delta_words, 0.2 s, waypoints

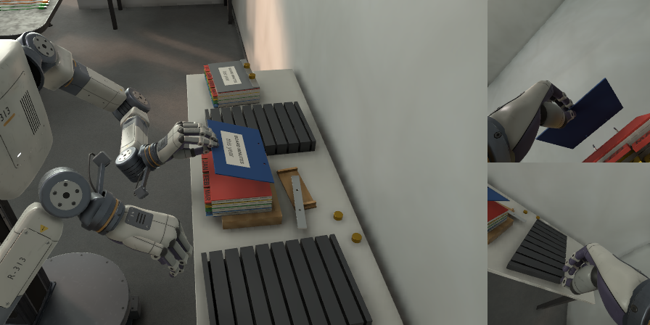R -128 615 453, 17 99 -1, 98 -17 -3, 10, tips 15 34 125, 21 59 126, 4 59 125, -13 60 122, -27 62 109. L -74 642 808, 98 13 12, -15 97 17, 0, tips 16 -42 124, 21 -54 126, 5 -52 125, -12 -50 121, -27 -49 108. Base. Camera 818, 0 65 76, 100 0 0

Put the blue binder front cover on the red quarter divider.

R right 0t500500500i500500500m500500500r500501500l500500500 L down 4 tipright 1t502464479i498524488m500508495r500503499l500500500 B500500500
